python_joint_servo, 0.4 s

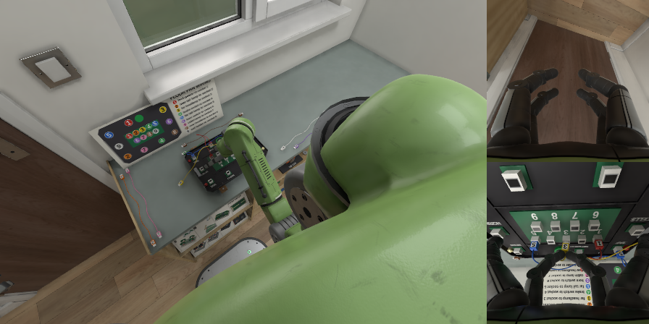R joints 8 -23 32 109 39 -112 -60, 474 -239 61, 45 -2 -89, 2 100 -1, 126, tips 18 -98 131, 18 104 128, -18 3 144, -18 -12 147. L joints 50 -26 69 78 56 -117 -79, 426 495 147, 48 13 -87, -27 96 0, 30, tips 18 23 147, 18 -23 146, -18 -23 147, -18 23 147. Torso joints 642. Base. Camera 83 -39 732, 39 -29 -87, -60 -80 0
right.servo_j([0.132, -0.402, 0.566, 1.897, 0.675, -1.947, -1.039])
right.gripper.move(0.126)
right.move_thumb(0.018, -0.098, 0.131)
right.move_index(0.018, 0.104, 0.128)
right.move_middle(-0.018, 0.003, 0.144)
right.move_ring(-0.018, -0.012, 0.147)
left.servo_j([0.867, -0.457, 1.207, 1.362, 0.975, -2.047, -1.383])
left.gripper.move(0.030)
left.move_thumb(0.018, 0.023, 0.147)
left.move_index(0.018, -0.023, 0.146)
left.move_middle(-0.018, -0.023, 0.147)
left.move_ring(-0.018, 0.023, 0.147)
torso.move(0.642)
base.move(0.000, 0.000, 0.000)

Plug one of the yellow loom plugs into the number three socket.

right.servo_j([0.142, -0.401, 0.571, 1.891, 0.692, -1.963, -1.041])
right.move_index(0.018, 0.103, 0.128)
right.move_middle(-0.018, -0.009, 0.138)
right.move_ring(-0.018, 0.001, 0.142)
left.move_index(0.018, -0.023, 0.147)
